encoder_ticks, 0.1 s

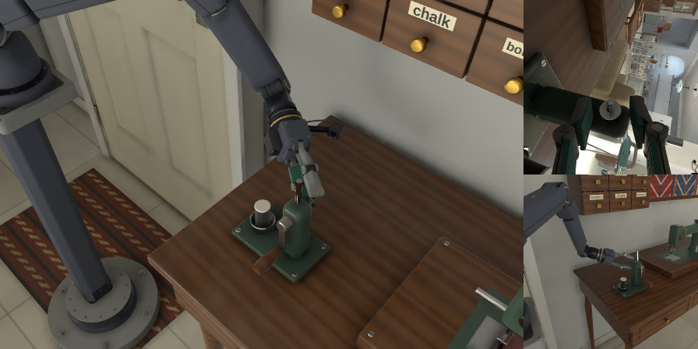R joints -45 69 0 82 86 -68 51, 636 224 118, 82 -50 -30, 33 -2 94, 38. Camera 963 -239 767, -47 50 -73, 73 68 -1
1541,2835,2050,2983,3027,1271,2628,38

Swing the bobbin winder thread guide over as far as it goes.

1530,2792,2062,3029,3043,1259,2607,15
